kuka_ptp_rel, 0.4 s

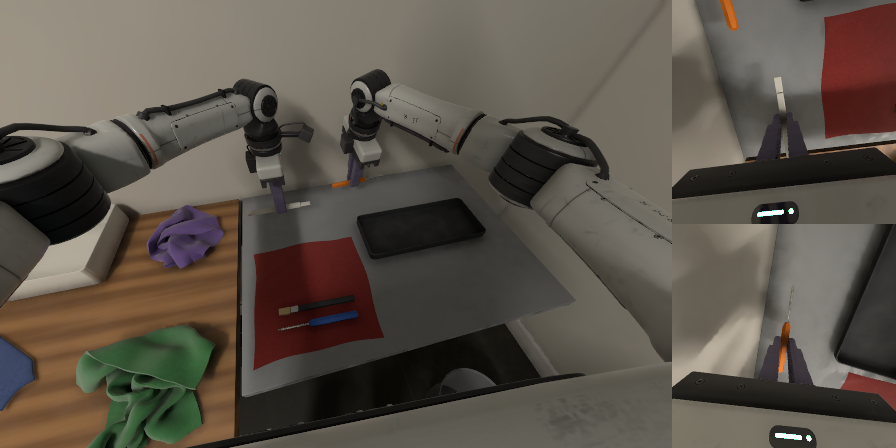R joints 81 15 -78 49 -108 80 -65, 665 -143 864, 21 4 -98, -97 -15 -21, 13. L joints 88 4 -95 46 92 -85 -43, 595 60 861, 0 0 -100, -100 -9 0, 11. Torso joints 337. Base. Head -9 50. Camera 146 -12 1302, 64 -10 -76, -16 -99 0

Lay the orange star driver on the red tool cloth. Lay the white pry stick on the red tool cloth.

R: PTP_REL {A1 -0.18, A2 0.14, A3 -0.07, A4 0.35, A5 -0.12, A6 -0.16, A7 0.23}
R: GRIP(0.0)
L: PTP_REL {A1 0.44, A2 4.95, A3 -0.15, A4 14.06, A5 -0.84, A6 0.36, A7 9.12}
L: GRIP(0.2)
SET_torso({t1 2.4})
